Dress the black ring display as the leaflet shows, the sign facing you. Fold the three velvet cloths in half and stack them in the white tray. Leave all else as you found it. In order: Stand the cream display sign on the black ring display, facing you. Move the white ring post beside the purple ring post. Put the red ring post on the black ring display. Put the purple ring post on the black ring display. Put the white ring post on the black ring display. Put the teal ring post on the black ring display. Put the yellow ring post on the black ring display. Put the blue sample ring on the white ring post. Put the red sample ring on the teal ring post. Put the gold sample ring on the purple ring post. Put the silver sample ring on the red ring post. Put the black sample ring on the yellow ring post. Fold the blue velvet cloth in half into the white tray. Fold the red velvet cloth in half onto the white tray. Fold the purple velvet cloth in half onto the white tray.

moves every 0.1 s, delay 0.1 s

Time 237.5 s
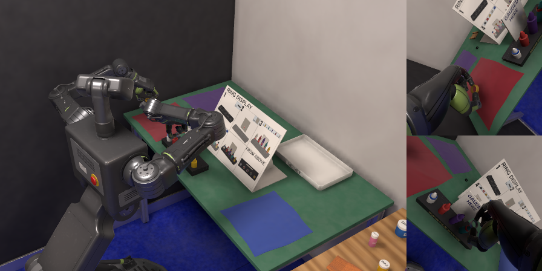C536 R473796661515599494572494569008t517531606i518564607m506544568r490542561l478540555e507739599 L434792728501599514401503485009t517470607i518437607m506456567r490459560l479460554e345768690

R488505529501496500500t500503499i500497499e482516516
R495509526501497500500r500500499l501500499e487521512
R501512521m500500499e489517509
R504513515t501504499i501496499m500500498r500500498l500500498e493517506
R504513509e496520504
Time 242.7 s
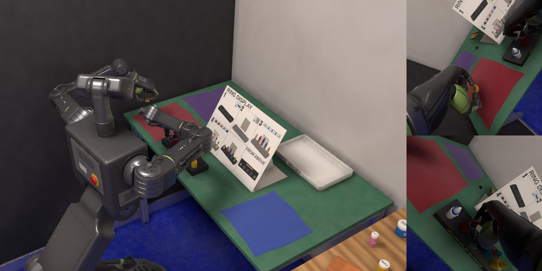C536 R470815680516599496568492573015t517525606i518568608m506544574r490540566l479540559e498761607 L434792728501599514401503485009t517470607i518436608m506456567r490459560l479460554e345768690

R500495498 L500498498
R500491499 L501498497
R500487499 L501498496500501500500
R499486499 L501499496
R499486498 L501498496
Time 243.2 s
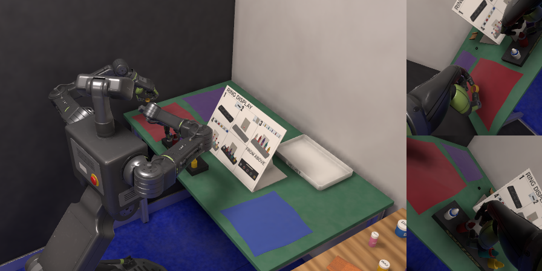C536 R470811680516599496568492573015t517525606i518568608m506544574r490540566l479539559e498760607 L434792727501599514401503486009t517470607i518436608m506456567r490459560l479460554e345768690

R498484496 L502498496500501500500
R496481493 L502498496
R493479491 L502498496
R491477489 L501498496
R492478486500501500500e501481499 L501498496501501500500
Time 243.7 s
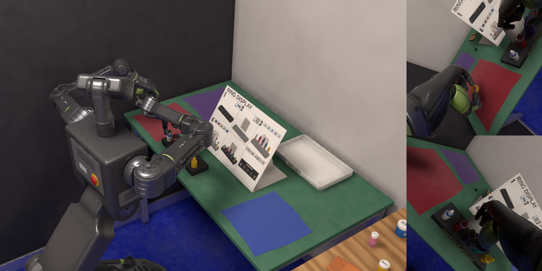C536 R468802678516599496568492573015t517525606i518568608m506544574r490540566l479539559e498755607 L435792726501599514401503487009t517470607i518436608m506456567r490459560l479460554e345768690

R497481481500502500500e505480496 L501498496
R504486476500503500500e510481492 L502498496500501500500
R513492470500504501500e517482486 L502499495
R518494467500505501500 L502497496500501500500
R520496465500505501500 L502498496
